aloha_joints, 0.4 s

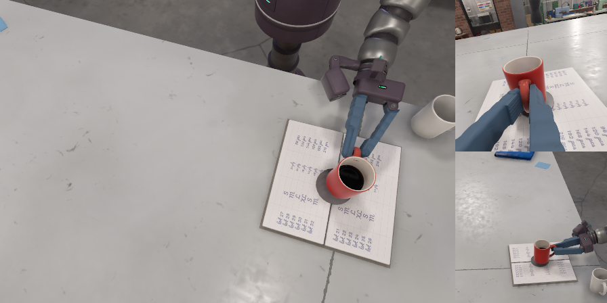R joints -82 23 -30 31 -99 19 25, 239 582 970, 67 69 -27, 71 -70 0, 13. Torso joints 318. Camera 568 662 1573, -12 -34 -93, -89 45 -5
[-1.437, 0.407, -0.519, 0.537, -1.732, 0.339, 0.440, 0.11, 0.318]

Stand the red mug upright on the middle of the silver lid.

[-1.422, 0.414, -0.519, 0.534, -1.732, 0.351, 0.448, 0.06, 0.319]
